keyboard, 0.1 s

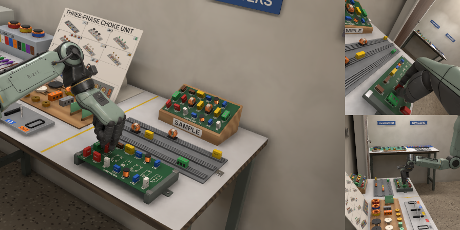R -115 565 906, 3 100 -2, 89 -3 -45, 0, tips 21 43 148, 24 66 151, 8 54 76, -13 51 67. Base. Camera 628, 5 45 89, 99 -12 0

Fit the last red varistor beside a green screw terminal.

> k1 e3
